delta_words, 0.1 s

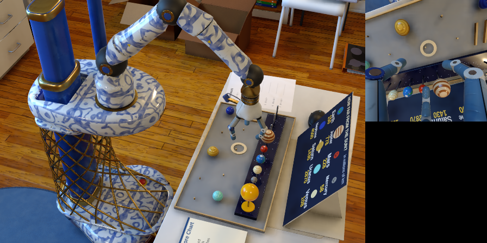R 195 1249 1251, 0 100 1, 91 -1 42, 79, tips 0 -54 147, 40 23 146, -37 21 144. Camera 1378, -2 69 72, 100 3 0

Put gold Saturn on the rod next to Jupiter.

R left 17 down 8 tipaway 0 close 18t500508499i490494489m507496491
